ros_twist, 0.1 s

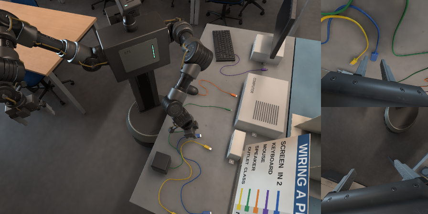R 349 -541 1176, 0 0 -100, 0 100 0, 110. L 589 113 893, 12 32 -94, -93 37 0, 35. Base. Camera 951 -128 1868, -52 12 -85, 37 92 -10

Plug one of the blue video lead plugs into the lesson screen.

right_twist: {linear: {x: 0.000, y: 0.000, z: 0.000}, angular: {x: 0.00, y: 0.00, z: 0.00}}
right_gripper: {position: 0.110}
left_twist: {linear: {x: 0.016, y: 0.035, z: -0.068}, angular: {x: 0.00, y: 0.00, z: 0.00}}
left_gripper: {position: 0.035}
cmd_vel: {linear: {x: 0.000, y: 0.000}, angular: {z: 0.00}}
